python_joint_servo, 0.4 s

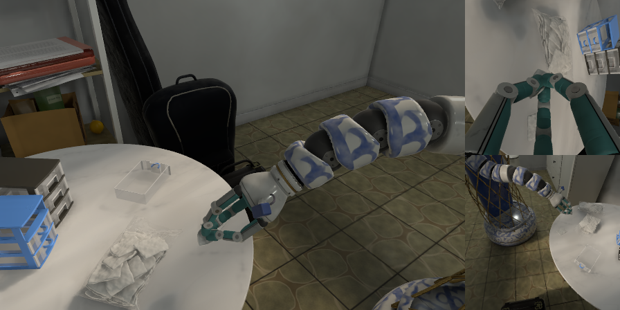R joints -17 -4 -6 27 -2 -14 47, 630 29 89, 74 30 -60, 60 -69 40, 0, tips 0 -5 148, 6 3 148, -9 8 148. Torso joints 475. Camera 514 451 529, 16 -83 -54, -98 -19 0
arm.servo_j([-0.303, -0.078, -0.104, 0.475, -0.027, -0.249, 0.828])
arm.gripper.move(0.000)
arm.move_thumb(0.000, -0.005, 0.148)
arm.move_index(0.006, 0.003, 0.148)
arm.move_middle(-0.009, 0.008, 0.148)
torso.move(0.475)

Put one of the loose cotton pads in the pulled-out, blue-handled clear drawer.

arm.servo_j([-0.259, -0.062, -0.112, 0.480, -0.068, -0.284, 0.846])
arm.gripper.move(0.035)
arm.move_thumb(0.000, 0.020, 0.131)
arm.move_index(-0.026, -0.015, 0.120)
arm.move_middle(0.023, -0.014, 0.121)
